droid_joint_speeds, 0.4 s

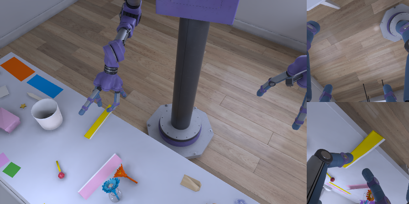R joints -21 14 127 31 -96 -31, 448 -332 805, 45 -13 -89, 36 93 4, 34, tips 0 -27 179, 146 0 158, 0 27 179, -146 0 158. L joints -11 130 122 -80 71 -82, 444 406 1094, 0 0 -100, 0 -100 0, 195, tips 0 110 179, 110 0 179, 0 -110 179, -110 0 179. Camera 1083 86 1770, -59 -16 -79, -26 97 -1

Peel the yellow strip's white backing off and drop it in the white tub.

[0.53, 0.06, -0.40, 0.71, -0.81, 1.79, 0.82, 0.000, 0.000, 0.000, 0.000, 0.000, 0.000, 0.000, 0.000, 0.000, 0.000, 0.000, 0.000, 0.00, -0.01, 0.00, -0.01, 0.01, 0.00, 0.00, 0.000, 0.000, 0.000, 0.000, 0.000, 0.000, 0.000, 0.000, 0.000, 0.000, 0.000, 0.000]
